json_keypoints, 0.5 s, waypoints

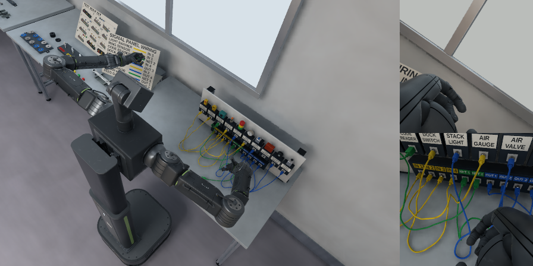R 405 -334 166, -28 61 -74, 92 -6 -39, 14, tips 14 21 90, 14 58 92, 5 37 62, -8 34 55, -18 33 50. L 506 399 389, 56 -79 -26, -82 -58 0, 14, tips 14 -21 91, 14 -58 91, 5 -37 62, -8 -33 56, -18 -33 50. Base. Camera -316 -571 1390, 52 31 -79, 65 -75 13
{"right": {"points": [437.9, -406.7, 255.1, 388.9, -332.8, 172.5, 420.2, -334.9, 159.1], "thumb": [14.0, 20.8, 90.3], "index": [14.1, 58.4, 91.8], "middle": [5.5, 36.6, 62.4], "ring": [-8.3, 34.2, 55.1], "little": [-17.7, 32.8, 49.9]}, "left": {"points": [439.6, 494.2, 420.6, 492.3, 389.6, 389.4, 520.3, 409.3, 389.4], "thumb": [13.9, -20.8, 90.8], "index": [14.1, -58.2, 91.4], "middle": [4.7, -37.0, 62.4], "ring": [-8.1, -33.5, 55.6], "little": [-17.9, -32.6, 50.0]}, "base": [0.0, 0.0, 0.000]}

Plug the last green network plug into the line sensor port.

{"right": {"points": [401.5, -354.3, 124.3, 354.3, -299.2, 27.2, 385.0, -283.5, 27.3], "index": [13.8, 58.6, 91.1], "middle": [5.7, 36.6, 63.0], "ring": [-8.3, 34.2, 54.6], "little": [-17.5, 32.7, 49.9]}, "left": {"points": [439.5, 494.8, 420.5, 492.1, 390.1, 389.3, 520.2, 409.8, 389.3], "thumb": [13.9, -20.8, 90.9], "index": [14.2, -58.9, 91.3], "ring": [-8.1, -33.4, 55.6], "little": [-17.5, -32.7, 49.4]}, "base": [0.0, -1.0, 0.000]}
